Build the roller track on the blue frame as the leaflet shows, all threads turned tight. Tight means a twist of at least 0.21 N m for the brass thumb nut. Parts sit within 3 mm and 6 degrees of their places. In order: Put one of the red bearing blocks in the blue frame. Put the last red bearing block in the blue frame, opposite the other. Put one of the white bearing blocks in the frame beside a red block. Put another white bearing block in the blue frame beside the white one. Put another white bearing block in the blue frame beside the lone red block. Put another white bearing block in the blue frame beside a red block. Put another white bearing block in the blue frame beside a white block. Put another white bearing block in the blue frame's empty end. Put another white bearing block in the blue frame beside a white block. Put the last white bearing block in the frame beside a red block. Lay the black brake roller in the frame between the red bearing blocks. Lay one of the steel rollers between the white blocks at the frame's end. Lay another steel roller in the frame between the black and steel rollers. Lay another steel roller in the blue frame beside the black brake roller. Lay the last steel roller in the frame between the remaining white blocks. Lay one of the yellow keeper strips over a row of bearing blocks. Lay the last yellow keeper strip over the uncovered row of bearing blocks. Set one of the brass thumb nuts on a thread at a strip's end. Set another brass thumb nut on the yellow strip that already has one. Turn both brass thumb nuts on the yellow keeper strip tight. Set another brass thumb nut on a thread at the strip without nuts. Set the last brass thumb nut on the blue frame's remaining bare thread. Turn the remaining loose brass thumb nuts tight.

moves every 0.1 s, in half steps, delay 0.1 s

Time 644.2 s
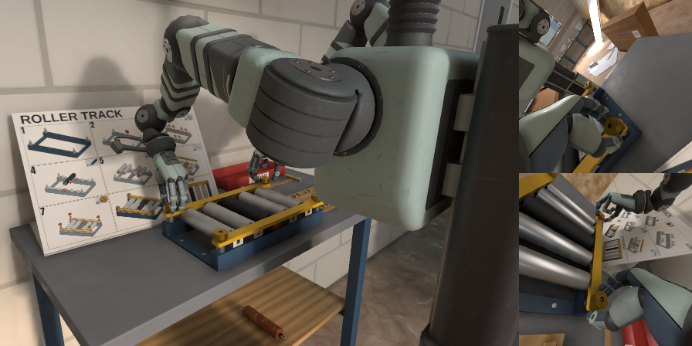C517 R505580488500600500403500477036t513515604i520564605m505564605r491534555e565474482 L452580436500600500425500567030t512482604i520439605m504440605r492466550e469498408

Lr500500503
Lt500499500i500502500
Li500501500
hold
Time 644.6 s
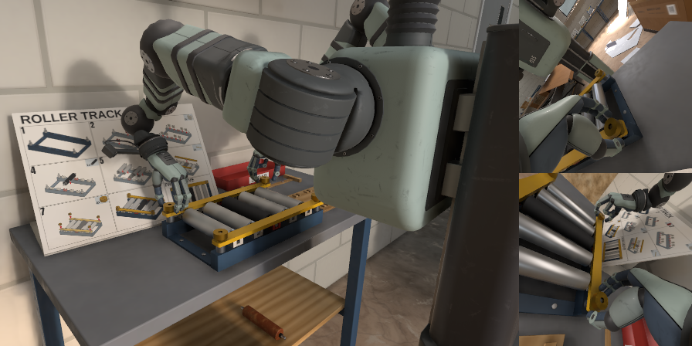C517 R505579488500600500403500477036t513515604i520564605m505564605r491534555e565474482 L452580436500600500413500550036t512485604i520436605m505436605r492466555e464499405

Lt500499500i500502500m500501500
L501498496501502499500t500495500i500505500m500504500
L501498496501504499500t500492500i500508500m500508500
L501500496500506500500t500490500i500505500m500510500
